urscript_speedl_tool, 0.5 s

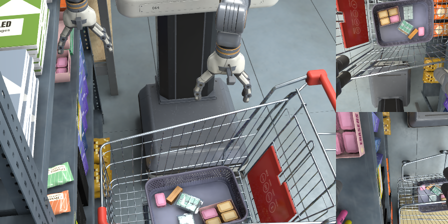R -260 885 1084, 0 100 0, 99 0 12, 126, tips 0 -75 146, 12 74 147, -12 74 147. L 136 868 862, -1 100 -2, -100 -1 -3, 110, tips 0 64 146, 12 -63 147, -12 -63 147. Camera 1913, -1 73 68, 100 1 0

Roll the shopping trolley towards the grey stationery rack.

speedl(in_tool([0.000, 0.000, 0.000, 0.00, 0.00, 0.00]), a=5) # right
rq_move(0) # right
set_thumb([0.000, 0.000, 0.000]) # right
set_index([0.000, 0.000, 0.000]) # right
set_middle([0.000, 0.000, 0.000]) # right
speedl(in_tool([-0.053, -0.010, 0.064, -0.10, 0.14, 0.63]), a=5) # left
rq_move(95) # left
set_thumb([0.000, -0.020, 0.000]) # left
set_index([0.000, 0.037, 0.000]) # left
set_middle([0.000, 0.037, 0.000]) # left
